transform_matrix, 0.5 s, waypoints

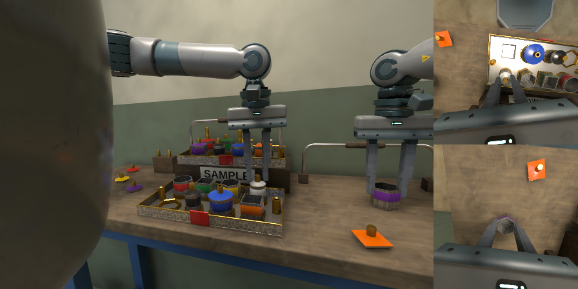R 535 -466 42, 0 0 -100, 18 98 0, 45. L 510 -183 78, 0 0 -100, -15 99 0, 27. Camera 30 -207 256, 95 24 -20, 23 -97 -6
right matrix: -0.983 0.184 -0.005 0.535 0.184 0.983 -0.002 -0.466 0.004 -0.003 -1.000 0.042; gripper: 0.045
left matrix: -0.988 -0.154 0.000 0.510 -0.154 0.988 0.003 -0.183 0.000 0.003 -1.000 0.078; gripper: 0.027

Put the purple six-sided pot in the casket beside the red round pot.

right matrix: -0.984 0.176 -0.005 0.526 0.176 0.984 0.000 -0.408 0.005 -0.001 -1.000 0.084; gripper: 0.035
left matrix: -0.988 -0.154 0.004 0.517 -0.154 0.988 -0.007 -0.130 -0.003 -0.007 -1.000 0.118; gripper: 0.031
